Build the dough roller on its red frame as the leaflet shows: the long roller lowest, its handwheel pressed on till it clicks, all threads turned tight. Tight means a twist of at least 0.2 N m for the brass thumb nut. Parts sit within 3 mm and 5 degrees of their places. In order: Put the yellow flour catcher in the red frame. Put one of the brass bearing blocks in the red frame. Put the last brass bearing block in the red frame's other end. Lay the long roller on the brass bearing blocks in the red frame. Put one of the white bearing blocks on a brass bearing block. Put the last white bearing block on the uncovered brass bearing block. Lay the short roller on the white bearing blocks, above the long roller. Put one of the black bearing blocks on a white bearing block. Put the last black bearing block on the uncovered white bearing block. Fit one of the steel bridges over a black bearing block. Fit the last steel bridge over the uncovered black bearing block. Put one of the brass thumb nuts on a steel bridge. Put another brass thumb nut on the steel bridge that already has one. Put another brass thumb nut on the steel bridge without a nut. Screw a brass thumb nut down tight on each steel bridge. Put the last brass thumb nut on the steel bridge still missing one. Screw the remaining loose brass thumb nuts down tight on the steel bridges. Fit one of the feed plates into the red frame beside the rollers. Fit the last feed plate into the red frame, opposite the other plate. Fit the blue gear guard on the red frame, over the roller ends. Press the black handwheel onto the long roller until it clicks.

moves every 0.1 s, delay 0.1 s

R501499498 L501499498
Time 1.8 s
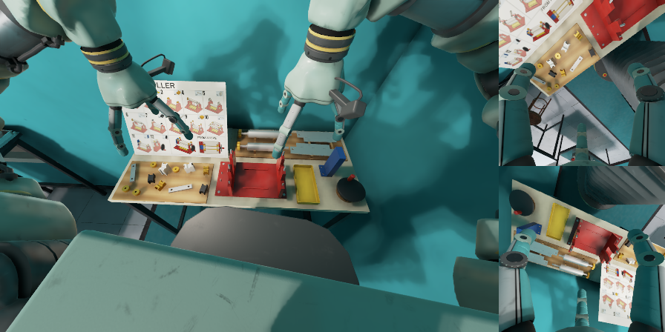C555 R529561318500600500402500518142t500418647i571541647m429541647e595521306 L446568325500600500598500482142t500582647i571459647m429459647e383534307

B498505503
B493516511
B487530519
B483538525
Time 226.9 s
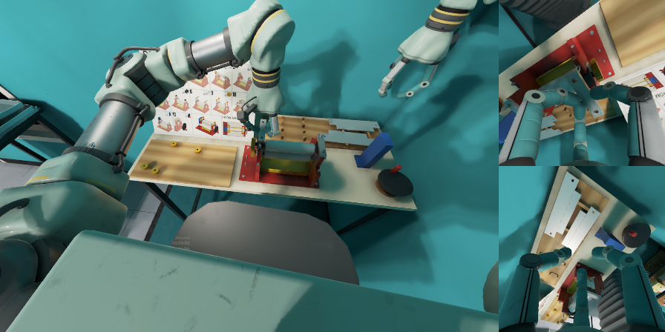C556 R607567365500600500488500401037t500474647i523513646m477513647e607512294 L514584340506600499401506511012t500522633i506492630m493492630e443546337

hold
hold
hold
hold
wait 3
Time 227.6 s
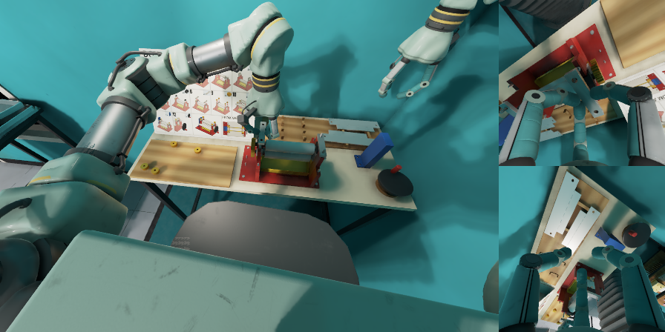C556 R607567365500600500488500401037t500474647i523513646m477513647e607512294 L514586340506600499401506511012t500522633i506492630m493492630e443547337

hold
L498499499
L497499499
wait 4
L499499498
L498502498500500501500
L498504497
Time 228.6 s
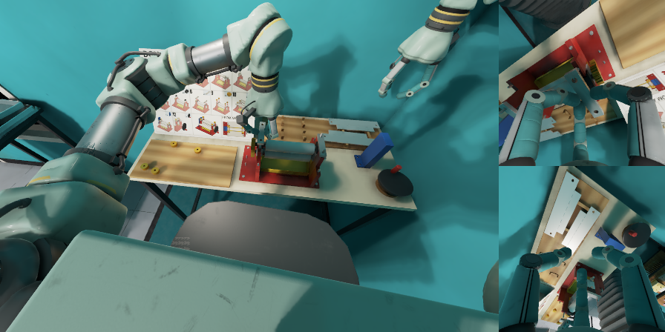C556 R607567365500600500488500401037t500474647i523513646m477513647e607512294 L513586340506600499401506511012t500522633i506492630m493492630e442547337

L498506498
L499506498
L499506499
L499506499
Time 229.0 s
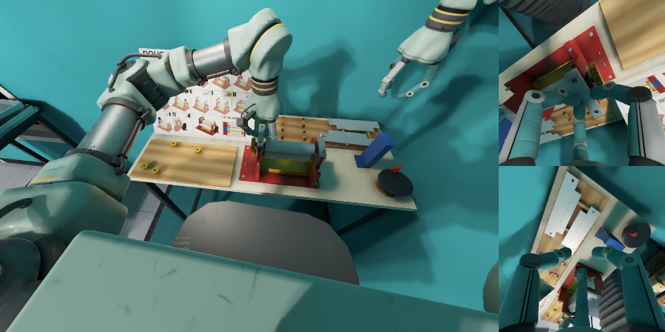C556 R607567365500600500488500401037t500474647i523513646m477513647e607512294 L513588340505600499401505511012t500522633i506492630m493492630e442549337

L499506499
L499506499
L499506499
L499506499
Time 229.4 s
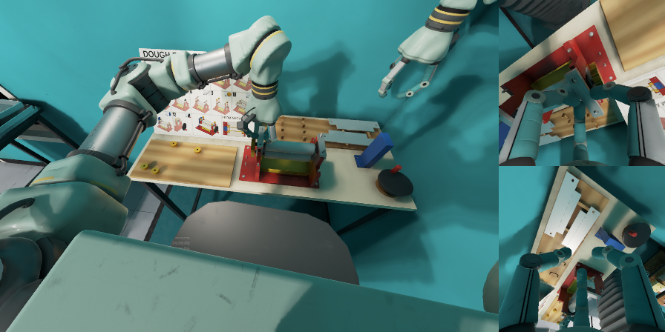C556 R607567365500600500488500401037t500474647i523513646m477513647e607512294 L513590340505600499401505511012t500522633i506492630m493492630e442550337

L499506499
L499505499
hold
hold
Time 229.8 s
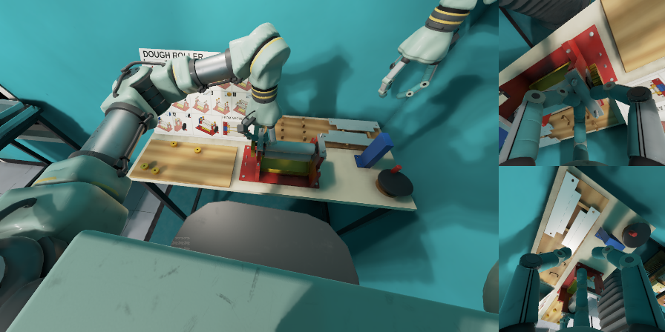C556 R607567365500600500488500401037t500474647i523513646m477513647e607512294 L513593340505600499401505511012t500522633i506492630m493492630e442552337

hold
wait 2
Lt500494497i497505497m503504497
L499500499500501500500t500499500i500501500m500501500
Lt500501500i501499500m499499500
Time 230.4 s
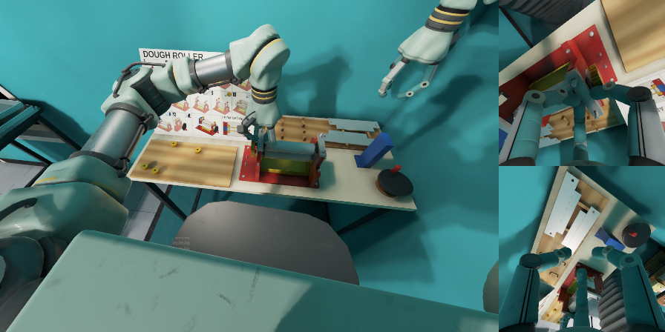C555 R607567365500600500488500401037t500474647i523513646m477513647e607512294 L513593340505600499401505511012t500522633i506492630m493492630e442552337

Lt500503500i503499500m497499500
Lt500504500i504498500m496498500
Lt500507500i510495501m491496501
Lt500508501i512495502m489496502
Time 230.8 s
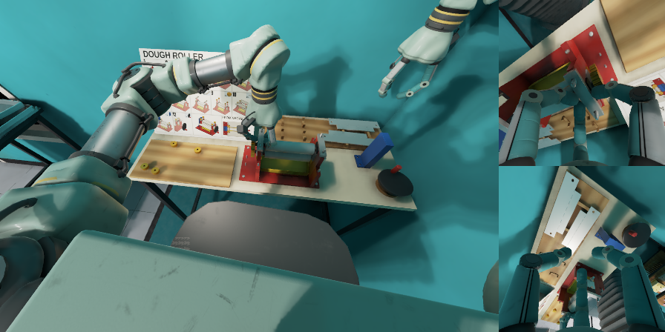C556 R607567365500600500488500401037t500474647i523513646m477513647e607512294 L513593340505600499401505512019t500525633i509490630m490490630e442552337

L499497499t500507501i511497502m490497502
L497487499
L493477500t500501500i505500501m495499501
L477474504501503500500t500497499
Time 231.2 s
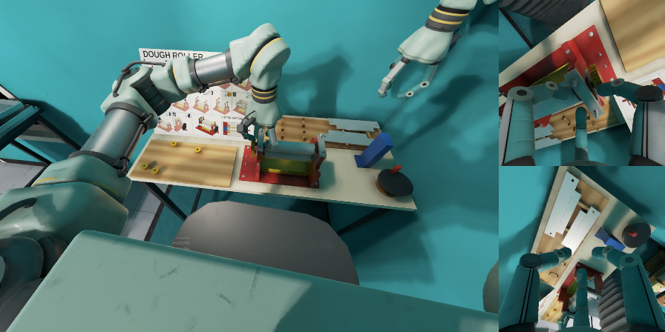C556 R606567365500600500488500401037t500474647i523513646m477513647e607512294 L513592340505600499401505512039t500532633i521486632m479487632e442552337

L458479508501506501500t500496499
L438492512501510502500t500497500
L425504515500512502500t500498500
L419515516500514502500t500498500
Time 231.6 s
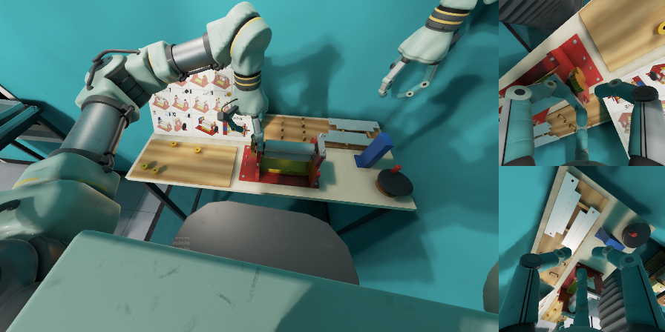C555 R606567365500600500488500401037t500474647i523513646m477513647e607512294 L500586343504600500402504519039t500528633i523487633m477486632e433546336

L418521517500514502500
L418525516500514502500
L419526516501514502500
L424528515501513502500
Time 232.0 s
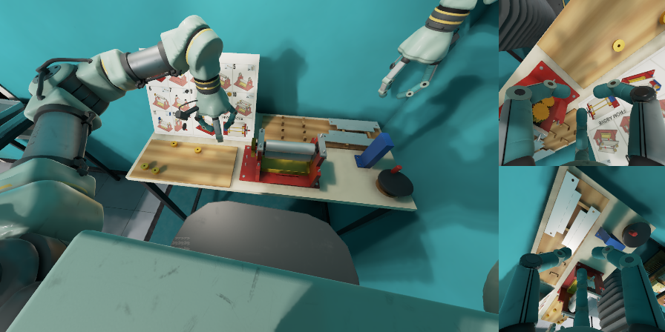C556 R607567365500600500488500401037t500474647i523513646m477513647e608512294 L475593348502600499406502533038t500527632i523487633m477486632e411547329

L432529513501512502500
L451531509500508502500
L470533505500505502500
L486528502
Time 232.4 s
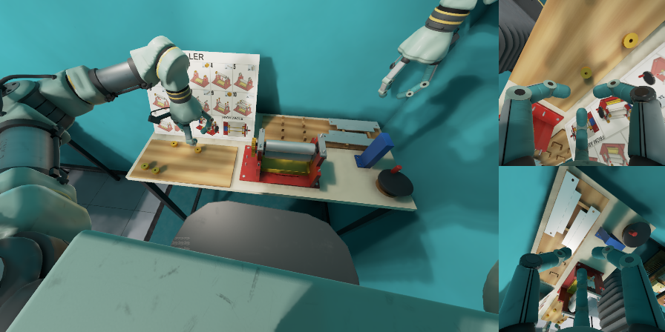C555 R607567365500600500488500401037t500474647i523513646m477513647e608513294 L455602353501600500410501544038t500527632i523487633m477486632e395550319

L495520500
L499511499
hold
hold
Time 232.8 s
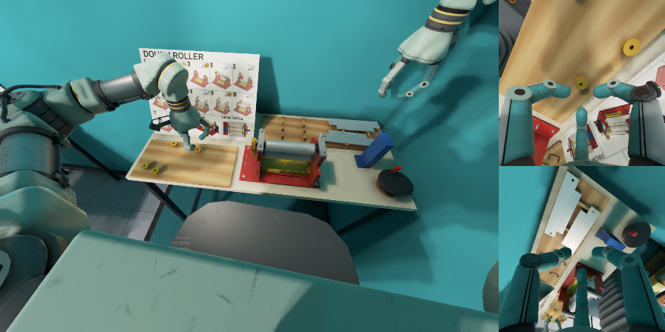C556 R607567365500600500488500401037t500474647i523513646m477513647e607513294 L453609353500600500411500546038t500527632i523487633m477486632e392554317

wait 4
L501498499
hold
hold
L501508498
L502519498
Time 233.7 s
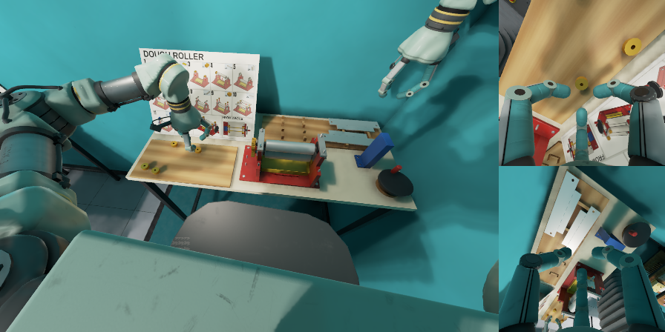C555 R607567365500600500488500401037t500474647i523513646m477513647e608513294 L453609353500600500411500545038t500527632i523487633m477486632e393554317

L502528497
L501531498
L500526499
L500519499
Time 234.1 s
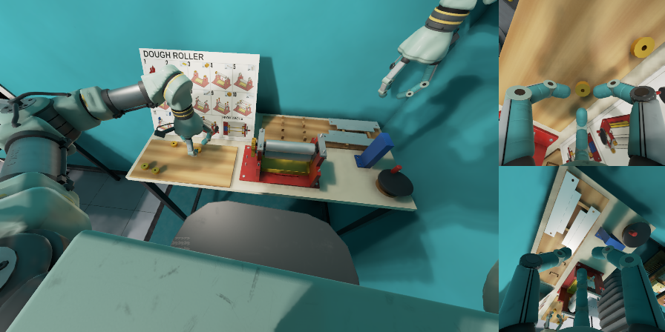C555 R607567365500600500488500401037t500474647i523513646m477513647e608513294 L454616353500600500411500545038t500527632i523487633m477486632e393558317

L500510499
hold
hold
Lt500496500i496502500m503502500
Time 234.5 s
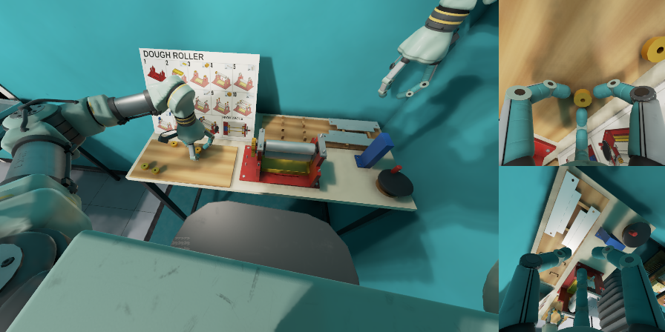C556 R607567365500600500488500401037t500474647i523513646m477513647e608513294 L454622353500600500411500545038t500527632i523487633m477486632e393561317

L500499499m504502500
Lt500496500i495503500m504502500
Lt500497500i495503500m504502500
Lt500497500i495503500m504502500
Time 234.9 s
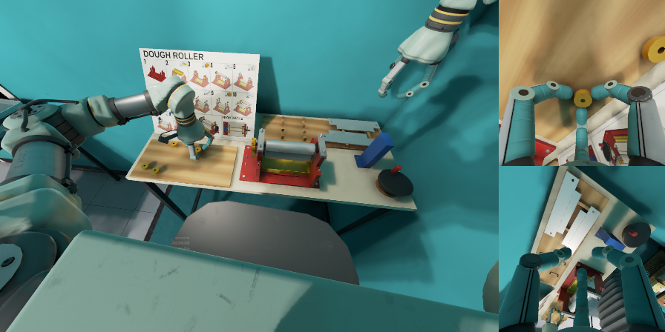C555 R607567365500600500488500401037t500474647i523513646m477513647e608513294 L454622353500600500411500545030t500523632i520489633m480488632e393561317

Lt500497500i495503500m504503500
Lt500497500i495503500m504503500
Lt500501500i499501499m500501500
Lt500499498i497502497m502501498
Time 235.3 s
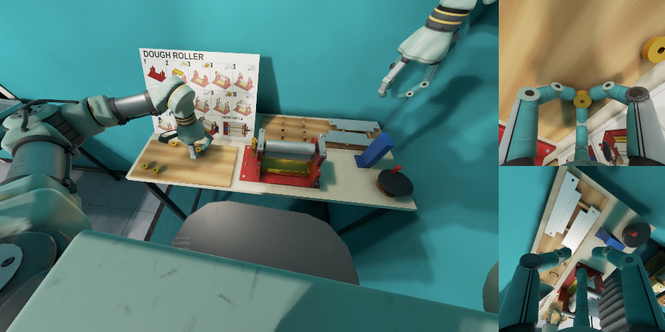C555 R607567365500600500488500401037t500474647i523513646m477513647e608513294 L454622353500600500411500545022t500520633i515491634m483490633e393561317

Lt500496497i494503495m505503496
Lt500494497i492504495m507503496
Lt500495498i493504496
Lt500498499i496503498m504502498
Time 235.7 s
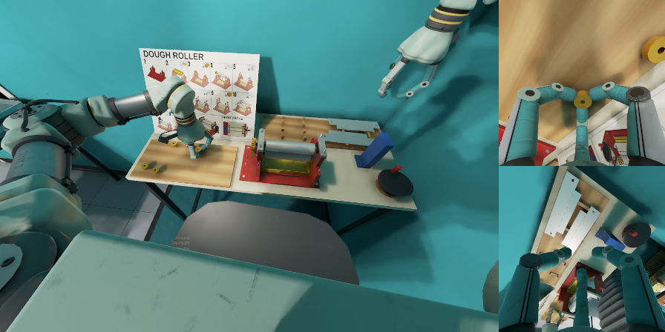C556 R607567365500600500488500401037t500474647i523513646m477513647e608513294 L454622353500600500411500545021t500520632i515492632m484491632e393561317

hold
hold
L502488499
L507477498500501500500
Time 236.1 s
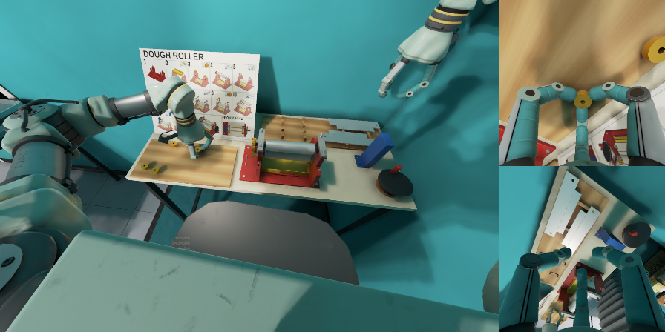C555 R607567365500600500488500401037t500474647i523513646m477513647e607513294 L454622353500600500411500545021t500520632i515492633m484491632e393561317

L522464497500503499500
L538457495500506499500
L554453494500509500500
L563450493500510500500
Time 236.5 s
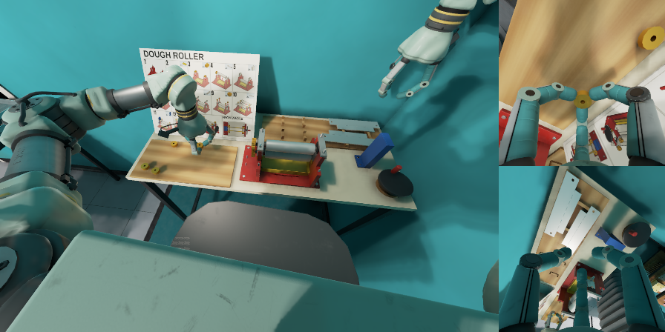C555 R607567365500600500488500401037t500474647i523513646m477513647e608513294 L459614353500600500412500548021t500520632i515492633m484491632e396557319

L567448492500511500500
L568447492500511500500
L568447491500511500500
L569448491500511500500
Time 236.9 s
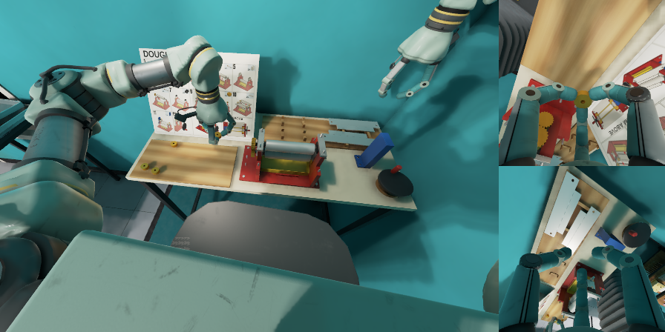C556 R607567365500600500488500401037t500474647i523513646m477513647e607513294 L478598351500600500418500557021t500520632i515492633m484491632e411548329

L572452491500511500500
L575458491500511499500
L578468491500511499500
L581476491501511499500
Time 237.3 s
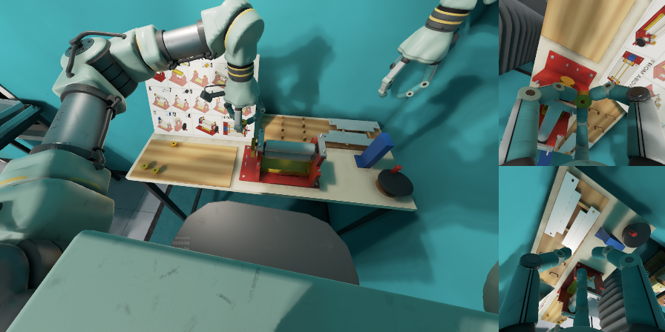C556 R607567365500600500488500401037t500474647i523513646m477513647e607512294 L500583348500600500425500567021t500520632i515492633m484491632e433537335

L583486490501511499500
L584492490501511499500
L583496490500511499500
L580498491500511499500t500497498i494502496m505502497e583499483
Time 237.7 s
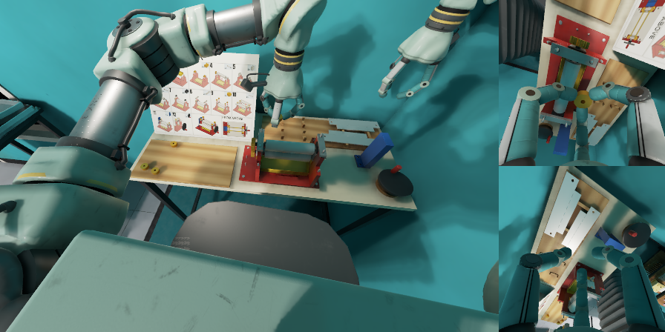C556 R607567365500600500488500401037t500474647i523513646m477513647e607512294 L526578346500600500434500575021t500520632i515493633m484491632e457531336

L572499491501510499500t500496498m506503497
L561500493501508499500i493502496
L544504494501506499500t500496498
L529509496m506503496
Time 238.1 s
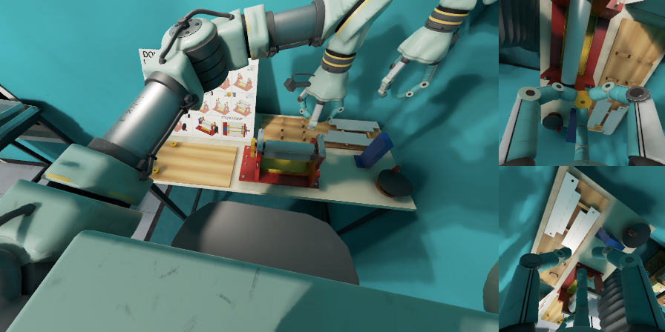C556 R606568365500600500488500401037t500474647i523513646m477513647e607513294 L550578343500600499443501582020t500520632i514492632m484491632e481531330

L515513497
L507516498t500498499i496502498m504502498
L502515499
L500513499
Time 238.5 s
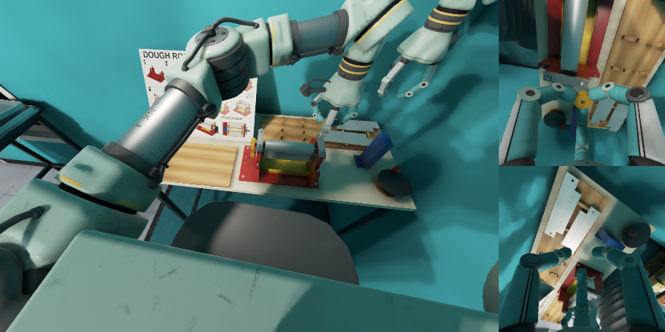C555 R606568365500600500488500401037t500474647i523513646m477513647e607513294 L558581343501600500445501584020t500520632i514492632m484491632e489533327

L499508499
hold
hold
hold
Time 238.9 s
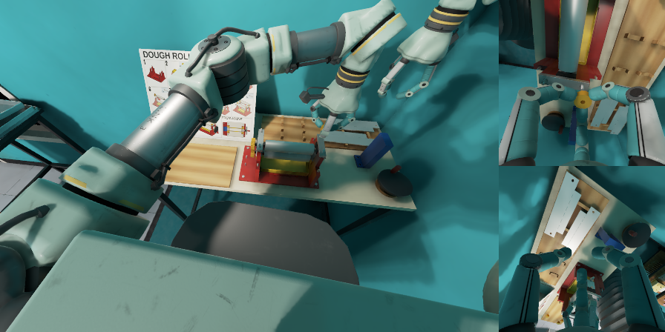C556 R606568365500600500488500401037t500474647i523513646m477513647e607513294 L558585343501600500445501584021t500520632i515492632m484491632e489535327

hold
L498498499500501500500
hold
hold
hold
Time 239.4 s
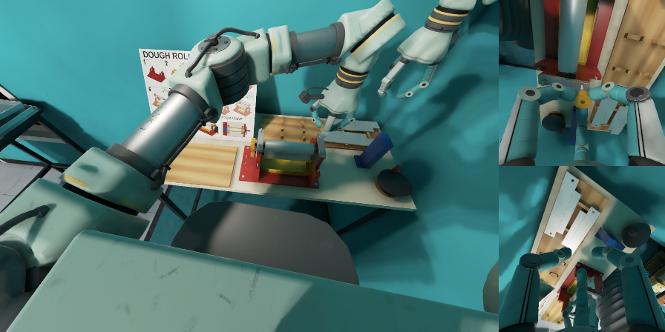C556 R606568365500600500488500401037t500474647i523513646m477513647e607513294 L558585343501600500446501584021t500520632i515492632m484491632e489535327

hold
hold
L498499498
L497499498
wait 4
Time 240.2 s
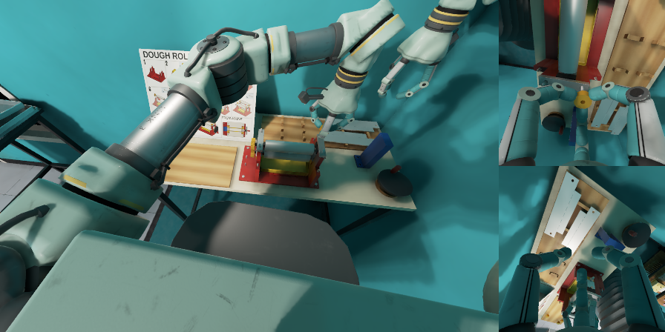C556 R606568365500600500488500401037t500474647i523513646m477513647e607513294 L558585342501600500446501584021t500520632i515492632m484491632e488535328

L498500499
L498502499
L498504498
L498505498
L498506498i496501498m505503497
L498506499
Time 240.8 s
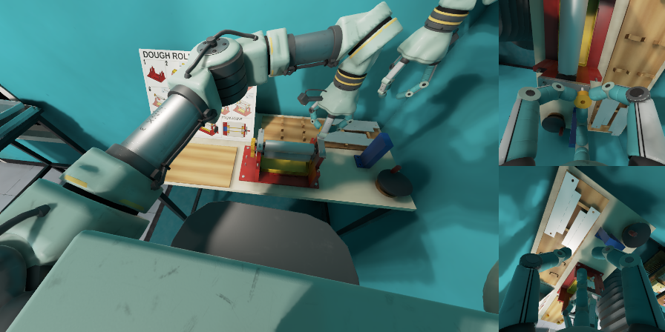C556 R606568365500600500488500401037t500474647i523513646m477513647e607513294 L557587342501600500446501584021t500520632i515492632m484491632e488536328

L498506499
L499505499
L499504499
hold
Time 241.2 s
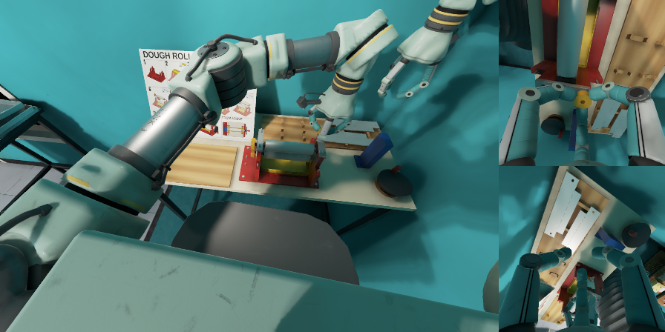C556 R606568365500600500488500401037t500474647i523513646m477513647e607513294 L557589342501600500446501584021t500520632i515492632m484491632e488538328

hold
Li494502498
Lm505503497
Li495502498m505502497
Lt500497499i494502497m506503497
Lt500496498m506503496
Li493503496m507503496
hold
Lt500497498i495502497m505503497
Lt500499499i498501499m502501499
Lt500501500i501500500m499500500
Lt500502500i502499500m498499500
Lt500503500i503498500m497498500
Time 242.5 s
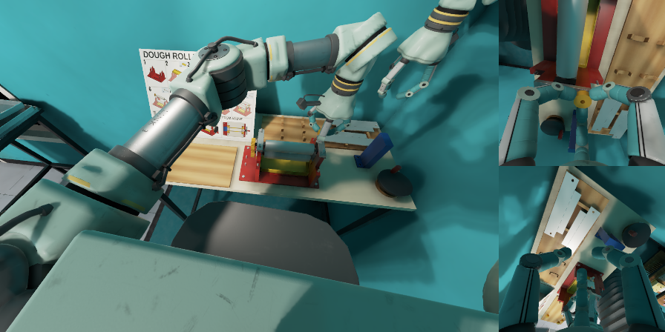C555 R606568365500600500488500401037t500474647i523513646m477513647e607513294 L557590342501600500446501584023t500521632i516492633m483491632e488538328

Lt500504500i503497500m496498500
Li505496500m497498500
Lm498498501
L498497498t500502501i504498500m497498501
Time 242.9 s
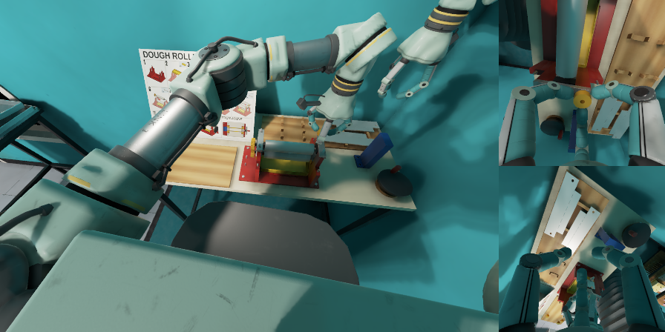C556 R606568365500600500488500401037t500474647i523513646m477513647e607513294 L557590342501600500446501584032t500525632i520488633m480489632e488538328

L495488499
L490479500
L471478503500501500500
L450483506500502500500
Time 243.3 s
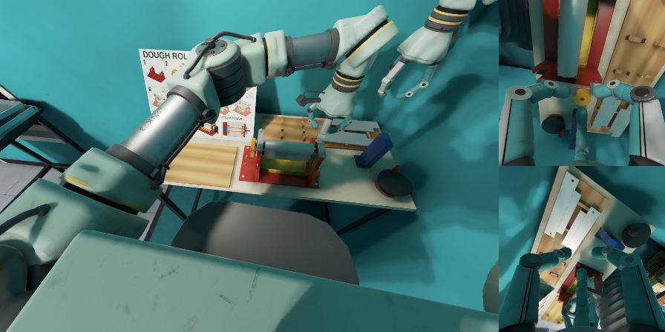C556 R606568365500600500488500401037t500474647i523513646m477513647e607513294 L556586342501600500446501584037t500526633i523487633m477487633e487537328

L430491509500503500500
L419496510500503500500
L414498510500503500500e419505516
L414499510500503500500e419506510
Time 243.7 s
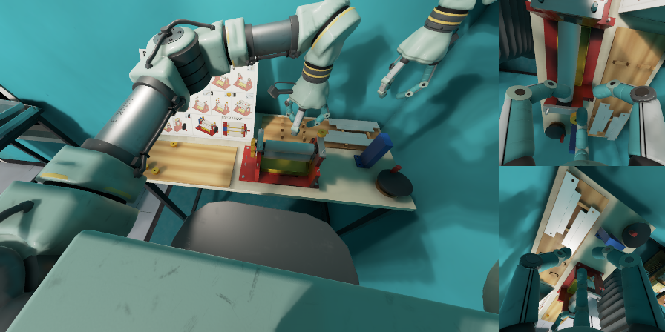C556 R606568365500600500488500401037t500474647i523513646m477513647e607513294 L536584346501600500448500586037t500527633i523487633m477487633e470534334

L414499510499503501500e420506504
L414500510499503501500
L413501511499503501500
L413504511500503501500
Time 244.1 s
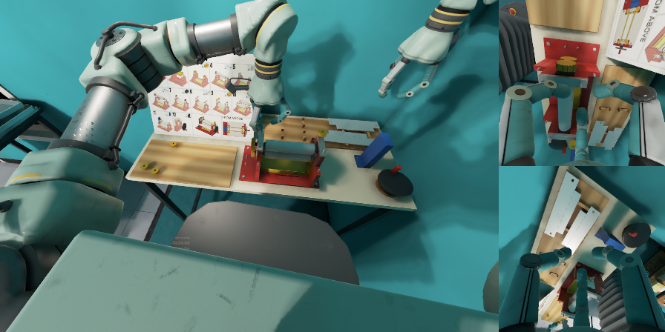C556 R607567365500600500488500401037t500474647i523513646m477513647e607512294 L510583349501600500451501587037t500527633i523487633m477487633e444536336

L413508511500503501500
L414512511500504501500
L415516510
L416518510500504500500
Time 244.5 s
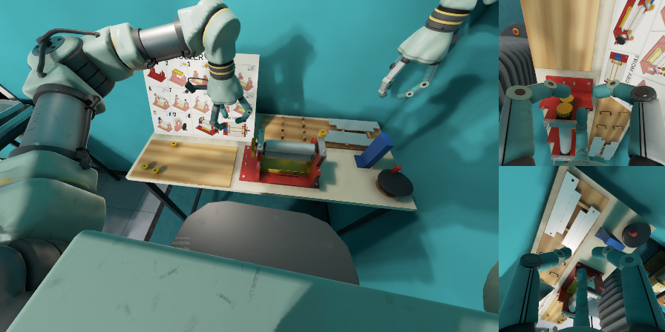C556 R607567365500600500488500401037t500474647i523513646m477513647e607513294 L483586353501600500454500589037t500527633i523487633m477487633e420537332

L417520510500503500500
L417520510500503500500
L417521510500503501500
L417521510500503501500
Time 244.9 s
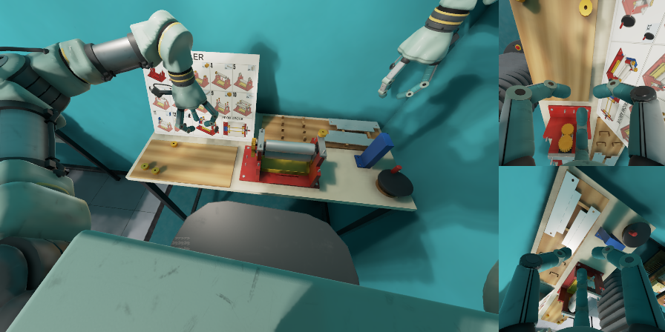C556 R607567365500600500488500401037t500474647i523513646m477513647e608513294 L458593357501600500457501590037t500527633i523487633m477487633e399540322

L422523510500503501500
L430524509500503501500
L450528506
L469531503
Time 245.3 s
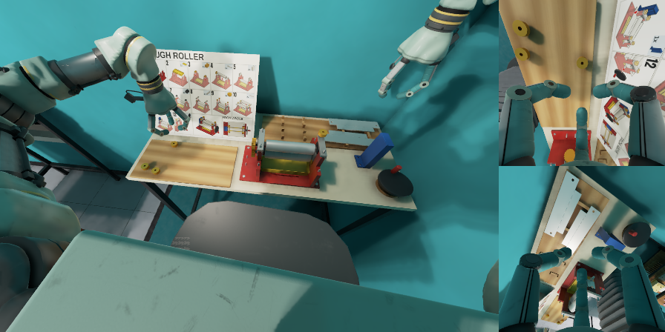C555 R607567365500600500488500401037t500474647i523513646m477513647e608513294 L434600360501600500460501592037t500527633i523487633m477487633e385543311

L487527500
L495520500
L500510499
hold
